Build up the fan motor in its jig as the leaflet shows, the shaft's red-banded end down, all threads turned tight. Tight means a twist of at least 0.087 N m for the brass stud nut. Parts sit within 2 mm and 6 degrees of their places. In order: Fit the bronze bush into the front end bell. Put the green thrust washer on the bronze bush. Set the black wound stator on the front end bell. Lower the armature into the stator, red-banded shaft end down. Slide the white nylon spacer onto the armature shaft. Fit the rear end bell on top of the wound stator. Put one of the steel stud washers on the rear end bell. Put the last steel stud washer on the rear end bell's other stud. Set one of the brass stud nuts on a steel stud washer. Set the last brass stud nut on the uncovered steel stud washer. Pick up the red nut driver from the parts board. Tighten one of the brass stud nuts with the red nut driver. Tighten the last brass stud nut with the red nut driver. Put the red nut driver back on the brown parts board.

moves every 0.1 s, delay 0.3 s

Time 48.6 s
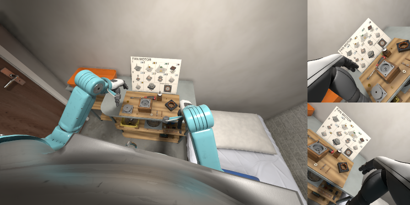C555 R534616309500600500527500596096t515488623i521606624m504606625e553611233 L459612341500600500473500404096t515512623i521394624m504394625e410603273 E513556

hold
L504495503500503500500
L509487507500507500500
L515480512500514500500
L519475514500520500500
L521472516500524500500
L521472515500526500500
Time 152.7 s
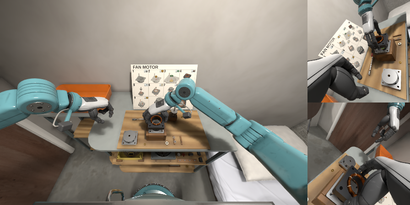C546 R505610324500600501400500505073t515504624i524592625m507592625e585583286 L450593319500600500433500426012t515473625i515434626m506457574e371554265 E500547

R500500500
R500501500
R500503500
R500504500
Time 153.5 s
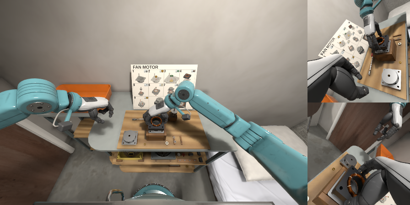C546 R505613324500600501400500505073t515504624i524592625m507592625e585584286 L450593319500600500433500426012t515473625i515434626m506457574e371554265 E500547

R500504500
R500503500
R500501500
R500501500
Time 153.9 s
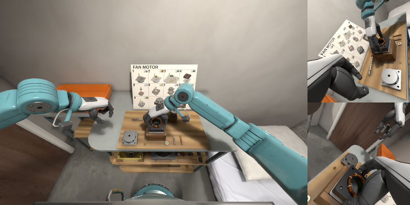C546 R505616324500600501400500505073t515504624i524592625m507592625e585585285 L450593319500600500433500426012t515473625i515434626m506457574e371554265 E500547

R500501500
R500501500
R500501500
R500501500
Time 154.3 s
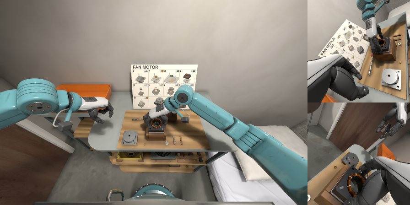C546 R505617324500600501400500505073t515504624i524592625m507592625e585586284 L450593319500600500433500426012t515473625i515434626m506457574e371554265 E500547

R500501499
hold
R500499500
hold
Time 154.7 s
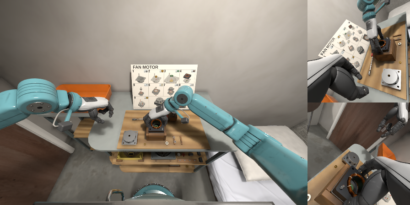C546 R505618324500600501400500505073t515504624i524592625m507592625e585586284 L450593319500600500433500426012t515473625i515434626m506457574e371554265 E500547

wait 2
R500501500t501522499i499489500m500489499
Rt501500500i500499500m500499500
Rt500499500i500501500m500501500
Rt500499500i500502500m500502500
Rt500499500i500502500m500502500
Rt500499500i500503500m500503500
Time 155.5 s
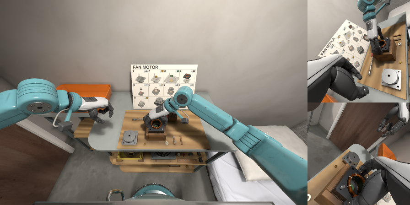C546 R505619324500600501400500505076t516501624i524593625m507593625e585586284 L450593319500600500433500426012t515473625i515434626m506457574e371554265 E500547

Rt500492499i500507500m500507500
Rt500494500i500505500m500505500
Rt500496500i500502500m500502500
Ri500498500m500499500
R500497500t500501500
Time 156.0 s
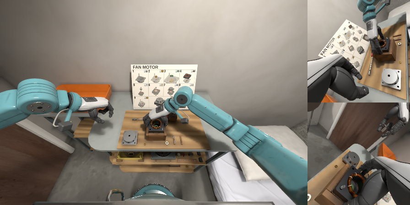C546 R505619324500600501400500505088t515496624i524599625m507599625e585586284 L450593319500600500433500426012t515473625i515434626m506457574e371554265 E500547

R500494500
R500489500
R500484500
R500481500499500500500
R500481500
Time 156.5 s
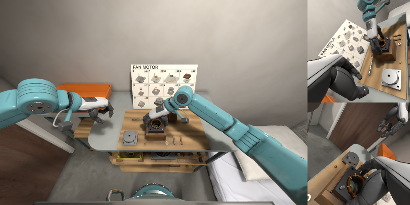C546 R505618324500600501400500505089t515495624i524598625m507599625e585586284 L450593319500600500433500426012t515473625i515434626m506457574e371554265 E500547

R500485500
hold
hold
hold
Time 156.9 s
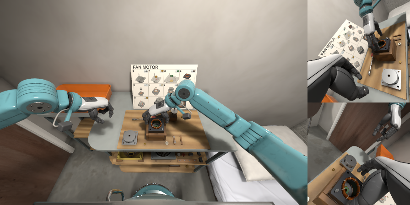C546 R505611324500600500400500505089t515495624i524598625m507599625e585583286 L450593319500600500433500426012t515473625i515434626m506457574e371554265 E500547

Rm500498500
Rt500499500i498502500m499486498
Rt500496500i495505500m498463485
Rt500494499i493506498m499451463
Rt500495499i494505499m500463456
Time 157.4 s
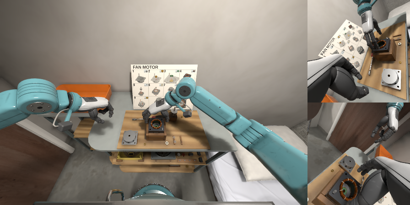C546 R505609324500600500400500505088t515495624i524598625m507598625e585583287 L450593319500600500433500426012t515473625i515434626m506457574e371554265 E500547

Rt500497499m501482470
hold
Ri499500500m501498493
hold
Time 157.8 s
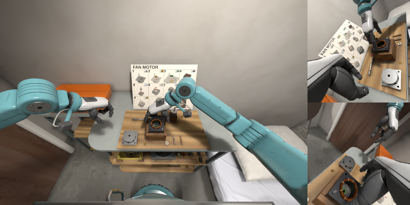C546 R505609324500600500400500505072t515489623i516605624m505546585e585583287 L450593319500600500433500426012t515473625i515434626m506457574e371554265 E500547

hold
R505497505500503501500t500508502i500490502
R511494510500506501500t500514502i500485502
R520495518499513500500t500515500i500484497
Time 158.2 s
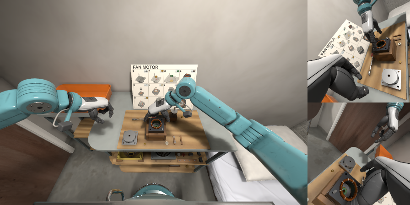C546 R505609324500600500400500505071t515488623i515606624m506543575e585583287 L450593319500600500433500426012t515473625i515434626m506457574e371554265 E500547

R526498524499520500500t500512495i500488491
R529499527500525500500t500509490i500488484
R529500527500527500500t501511484i501489486
R529499527500527500500t500510486i501490491
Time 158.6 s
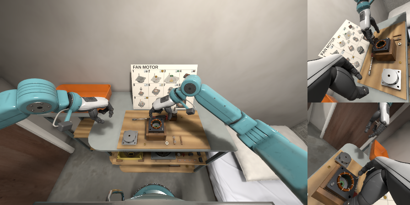C546 R511607330499600500402499519048t515503624i515588623m506543575e588582286 L450593319500600500433500426012t515473625i515434626m506457574e371554265 E500547

R529499527500527499500t501512491i502490497
R528500526500523499500t501511497i501490500
R525501523501518500500t502511499
R517504516501511500500t501508500i500495500
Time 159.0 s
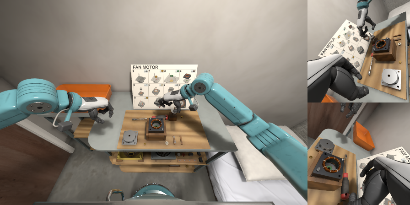C546 R524607341499600500416499555028t516516608i516574608m506543575e594581283 L450593319500600500433500426012t515473625i515434626m506457574e371554265 E500547

R508507508500506500500t500506500i500496500
R503505503t500501500i500499500
Rt500499499i501494498m500500499
R500500500t500498500i500499500m500501500
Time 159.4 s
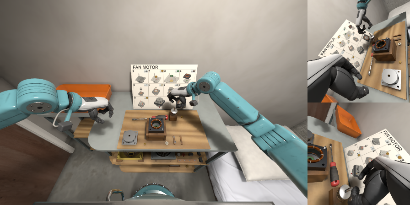C546 R533608348499600500431500572011t518528607i517565608m507543575e597581281 L450593319500600500433500426012t515473625i515434626m506457574e370554265 E500547

Rt500501500i500499500
R499501500t501508497i501494497m500500498
R500507500t500501500i500500499m499500500
R501515499500500499500t500500501i500502501
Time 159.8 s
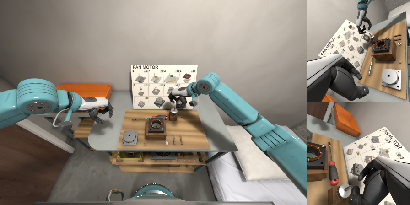C546 R534609349499600500432500573010t517528606i518562607m507544574e597581281 L450593319500600500433500426012t515473625i515434626m506457574e371554265 E500547

R501517499t500498501m500500501
R500515499
R499511499
R500508500
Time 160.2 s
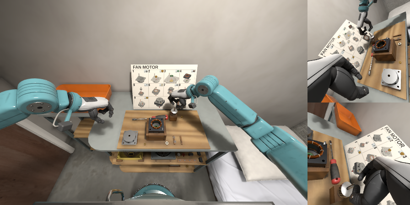C546 R534613349500600500432500573007t518531606i518562607m506544574e597582280 L450593319500600500433500426012t515473625i515434626m506457574e371554265 E500547

R500505500
R500503500
hold
hold
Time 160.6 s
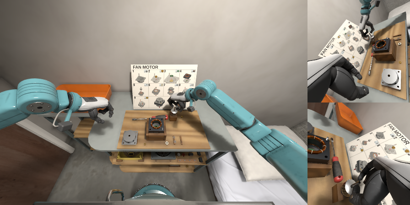C546 R534617349500600500432500573007t518531606i518563608m506544574e597584279 L450593319500600500433500426012t515473625i515434626m506457574e371554265 E500547

hold
Rt500505500i500495500
hold
Ri501495500
Ri501495500
Rt500501500i501495500
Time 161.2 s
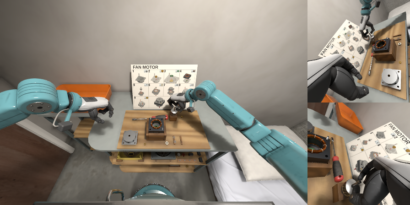C546 R534618348500600500432500573006t518532606i518562608m506544574e596584278 L450593319500600500433500426012t515473625i515434626m506457574e371554265 E500547

Rt500498500i500497499
Rt500500499i500498498
Rt501504497i501496496m500500497
Rt501508496i501494496
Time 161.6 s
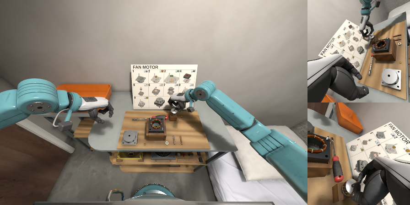C546 R534618348500600500432500573000t518536606i519556609m506543574e596584278 L450593319500600500433500426012t515473625i515434626m506457574e371554265 E500547

Rm500500497
Rt500508497i501493497m500500497
Rm500500497
Rm500500497
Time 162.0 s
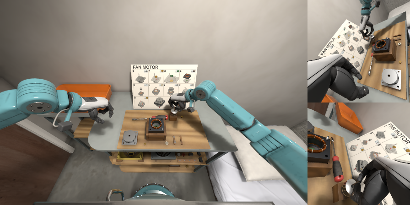C546 R534618348500600500432500573000t518536605i519554607m506544572e596584278 L450593319500600500433500426012t515473625i515434626m506457574e371554265 E500547

Rt501508496m500500497
hold
R500497500m500500497
R500491500
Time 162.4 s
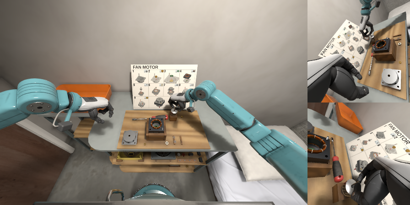C546 R534618348500600500432500573000t517536606i519554607m507544568e596584278 L450593319500600500433500426012t515473625i515434626m506457574e371554265 E500547

R500480500
R500469500m500501498
R495462495t501508496i502491496
R486460488
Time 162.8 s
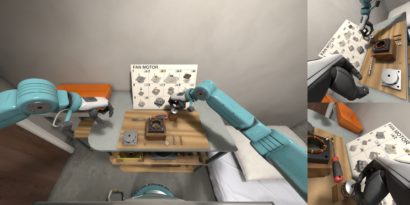C546 R534616348500600500432500573000t518536606i519555608m507544565e597584279 L450593319500600500433500426012t515473625i515434626m506457574e371554265 E500547

R476465479
R468472471
R463479467
R461482465500501500500
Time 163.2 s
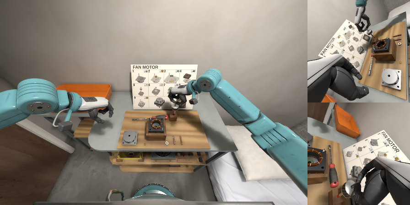C546 R531602346500600500432500573000t517536606i520554609m507545563e596579282 L450593319500600500433500426012t515473625i515434626m506457574e370554265 E500547

R464486468
R469490472
R477496480
R487504489499500501500
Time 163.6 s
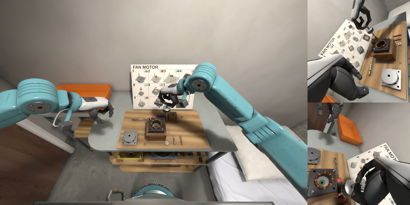C546 R516592334500600500432500574000t517536606i521554609m507545563e589579287 L450593319500600500433500426012t515473625i515434626m506457574e371554265 E500547

R495507495
hold
hold
hold
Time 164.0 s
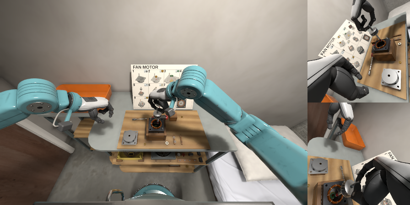C546 R506591325500600500433500574000t517536606i521554609m507545563e582580290 L450593319500600500433500426012t515473625i515434626m506457574e371554265 E500547

R499501503t503509495i500492494
R498504505
R498505506
R498505505
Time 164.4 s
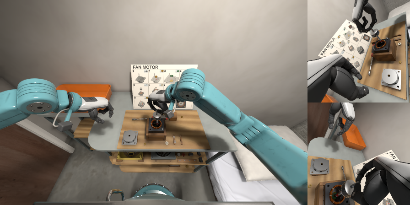C546 R506592325499600500433500574000t517536606i521554609m507545563e582581289 L450593319500600500433500426012t515473625i515434626m506457574e371554265 E500547

R498508503
R499511501
R500511500
R500509500
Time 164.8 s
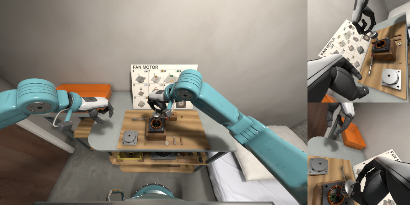C546 R505594327499600500433500574000t518536606i520554608m507545563e582581289 L450593319500600500433500426012t515473625i515434626m506457574e371554265 E500547

R500507500
R500505500
hold
hold
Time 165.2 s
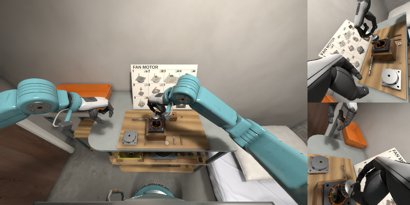C546 R505599327499600500433500574000t518536606i520554608m507545563e582583288 L450593319500600500433500426012t515473625i515434626m506457574e371554265 E500547

hold
R500500499
R501501498
R501501498
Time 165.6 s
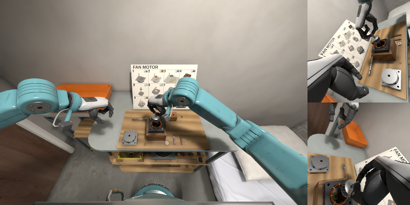C546 R505600327499600500433500574000t518536606i520554608m507545563e582584287 L450593319500600500433500426012t515473625i515434626m506457574e371554265 E500547

hold
hold
hold
R500500499
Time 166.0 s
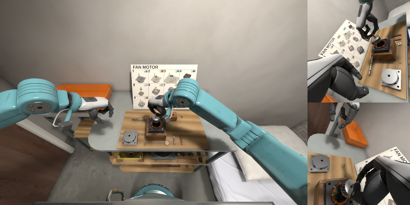C546 R505601327499600500433500574000t518536606i520554608m507545563e583584286 L450593319500600500433500426012t515473625i515434626m506457574e371554265 E500547

hold
R499501499
R499501500
R500502500
hold
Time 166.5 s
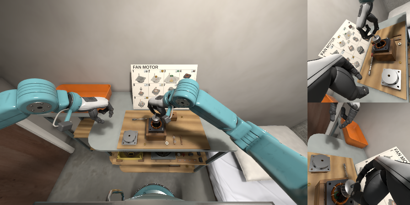C546 R505601327499600500433500574000t518536606i520554608m507545563e583584286 L450593319500600500433500426012t515473625i515434626m506457574e371554265 E500547

R500501500
hold
R499500500
R499501500
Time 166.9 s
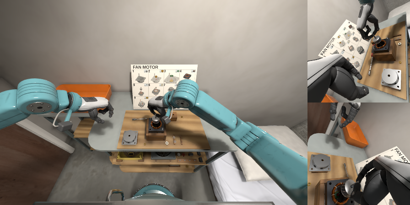C546 R505602327499600500433500574000t518536606i520554608m507545563e583585286 L450593319500600500433500426012t515473625i515434626m506457574e371554265 E500547

hold
R500501499
R501501499
R501502500
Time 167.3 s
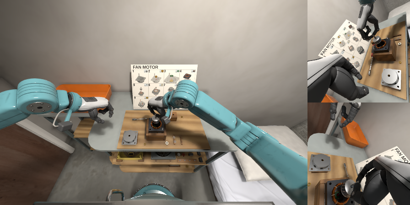C546 R504602327499600500433500574000t518536606i520554608m507545563e583585286 L450593319500600500433500426012t515473625i515434626m506457574e371554265 E500547

R501501500
R501501499
R501501498
R501502498
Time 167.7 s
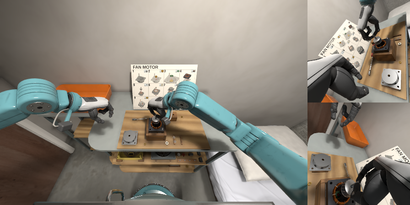C546 R505603327499600500433500574000t518536606i520554608m507545563e583585285 L450593319500600500433500426012t515473625i515434626m506457574e371554265 E500547

R502502498
hold
R501501499
R501502498
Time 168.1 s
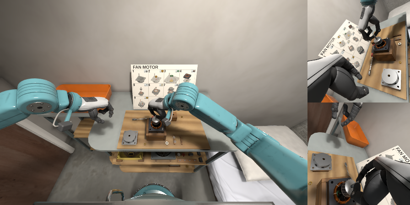C546 R505604326499600500433500574000t519536606i520554608m507545563e584586285 L450593319500600500433500426012t515473625i515434626m506457574e371554265 E500547

R501503498
R501504499
R500505500
R500505500
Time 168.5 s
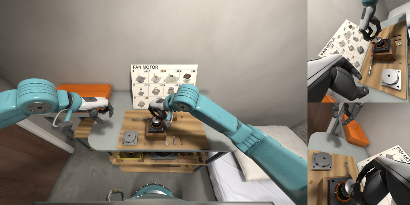C546 R505605325499600500433500574000t519536606i520554608m507545563e584586284 L450593319500600500433500426012t515473625i515434626m506457574e371554265 E500547

R500505500
R500505500
R500505500
R500505500
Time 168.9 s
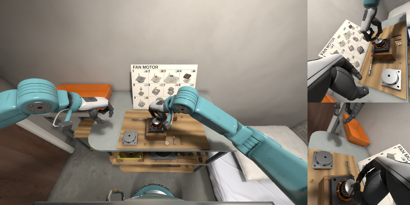C546 R506607325499600500433500574000t519536606i520554608m507545563e585587283 L450593319500600500433500426012t515473625i515434626m506457574e371554265 E500547

R500504500
R500503500
R500502500
R500502499
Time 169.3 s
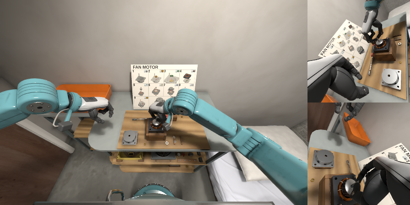C546 R506609325499600500433500574000t519536606i520554608m507545563e585588282 L450593319500600500433500426012t515473625i515434626m506457574e371554265 E500547

R500503499
R500505500
R500505500
R500505500
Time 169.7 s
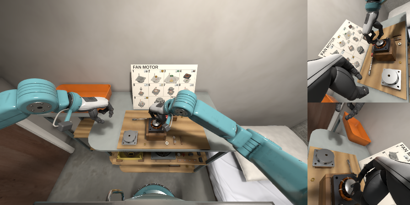C546 R506611325499600500433500574000t519536606i520554608m507545563e585589281 L450593319500600500433500426012t515473625i515434626m506457574e371554265 E500547

R500505500
R500505500
R500505500
R500504499
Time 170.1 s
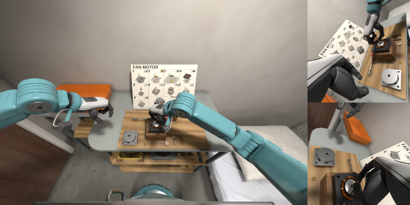C546 R505613325499600500433500574000t519536606i520554608m507545563e585590280 L450593319500600500433500426012t515473625i515434626m506457574e371554265 E500547

R500502499
Rt501508496
hold
R500499500
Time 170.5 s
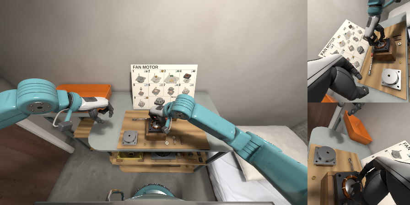C546 R505615325499600500433500574000t519536606i520554608m507545563e585590280 L450593319500600500433500426012t515473625i515434626m506457574e371554265 E500547

hold
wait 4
R500500500t501507497i500493497
Rt500503499i500497499
Rt500499500i501500500
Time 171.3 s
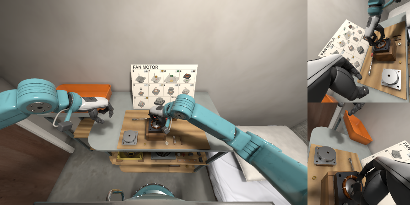C546 R505615325499600500433500574000t519536606i520554608m507545563e585590280 L450593319500600500433500426012t515473625i515434626m506457574e371554265 E500547

Ri500501500
Rt500498500i500502500
Rt500497500i500503499
Rt500495501i500506500m500500501
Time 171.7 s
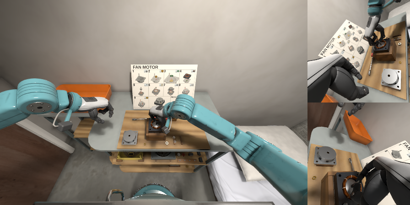C546 R505615325499600500433500574000t519535606i520555608m507545563e585590280 L450593319500600500433500426012t515473625i515434626m506457574e371554265 E500547

Rt499496500i499506500m500499505
Rt500499500m500498507
Rt499502500m500499507
Rm500500506
R500497500
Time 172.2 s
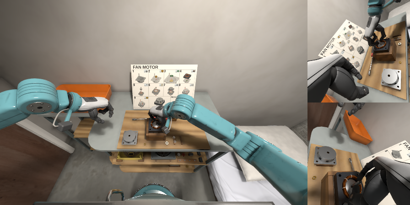C546 R505615325499600500433500574007t518530607i519561608m507544565e585590280 L450593319500600500433500426012t515473625i515434626m506457574e371554265 E500547

R501492500m500500503
R500486500
R500481500
R500478500
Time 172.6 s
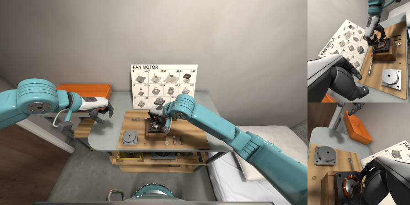C546 R505615325499600500433500574006t518532607i518562608m507543573e585590280 L450593319500600500433500426012t515473625i515434626m506457574e371554265 E500547

R500478500
R500486500
hold
hold
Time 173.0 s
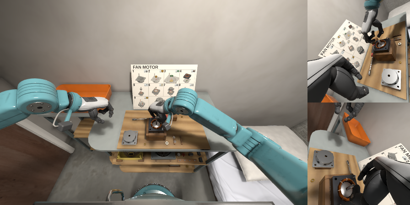C546 R505607325499600500433500574006t517532607i518562608m507543574e585588283 L450593319500600500433500426012t515473625i515434626m506457574e371554265 E500547

hold
Rt500499500i499501501
Rt501493508i498508510
Rt501482516i497524517
Rt500468516i498533514
Rt498464509i499532505
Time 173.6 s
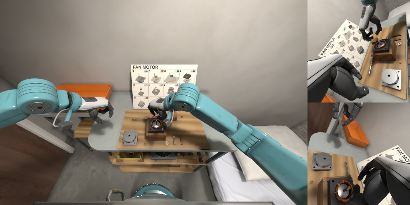C546 R505604325499600500433500574006t517532607i518563608m507543574e584586284 L450593319500600500433500426012t515473625i515434626m506457574e371554265 E500547

hold
Rt498487498i501509498
Ri500503499
Rt499498499
